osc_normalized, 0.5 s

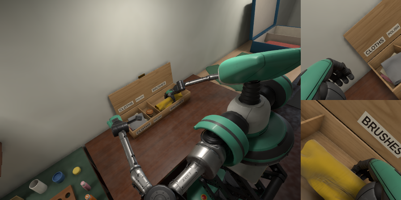R 614 -79 834, 1 0 -100, 100 2 1, 84, tips 15 -3 124, 21 96 125, 4 96 125, -13 97 122, -28 97 106. L 512 413 1028, 29 -5 -95, -94 16 -30, 49, tips 15 -14 124, 21 -79 125, 4 -79 125, -13 -79 121, -28 -82 109. Base. Camera -99 560 1692, 64 -40 -65, -63 -76 -15

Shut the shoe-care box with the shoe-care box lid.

[-0.003, -0.002, 0.235, 0.000, 0.000, 0.000, -0.75, 0.000, 0.000, 0.000, 0.000, 0.000, 0.000, 0.000, 0.000, 0.000, 0.000, 0.000, 0.000, 0.000, 0.000, 0.000, 0.000, 0.000, 0.000, 0.000, 0.000, 0.000, -0.03, 0.000, 0.000, 0.000, 0.000, 0.000, 0.000, 0.000, 0.000, 0.000, 0.000, 0.000, 0.000, 0.000, 0.000, 0.000, 0.000, 0.000, 0.000]
